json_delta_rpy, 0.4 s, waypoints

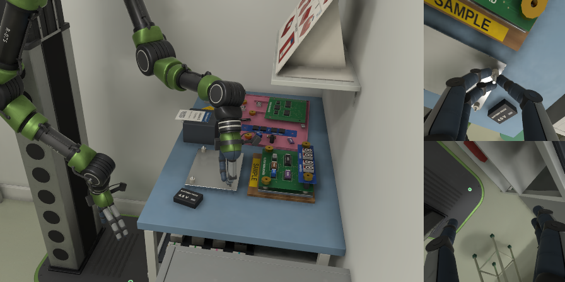R 146 -205 602, 26 -13 -96, 70 -65 28, 126, tips 0 -75 146, 12 74 147, -12 74 147. L 514 -206 844, -2 6 -100, 33 -94 -6, 1, tips 0 11 145, 12 -12 147, -12 -2 144. Base. Camera 598 -1119 1503, -12 85 -51, 99 15 2

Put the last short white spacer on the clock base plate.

{"right": {"position": {"x": -0.1, "y": 0.1, "z": 0.0}, "rotation": {"roll": -0.1, "pitch": -0.1, "yaw": 0.0}, "index": {"index_x": 0.0, "index_y": -0.1, "index_z": 0.0}, "middle": {"middle_x": 0.0, "middle_y": -0.1, "middle_z": 0.0}}, "left": {"position": {"x": -0.7, "y": 0.0, "z": -16.4}, "rotation": {"roll": -0.1, "pitch": -0.1, "yaw": 0.0}, "grip": 0.00, "thumb": {"thumb_x": 0.0, "thumb_y": -6.5, "thumb_z": -2.3}, "index": {"index_x": 0.0, "index_y": 10.8, "index_z": -4.6}, "middle": {"middle_x": 0.0, "middle_y": 0.3, "middle_z": -0.2}}}
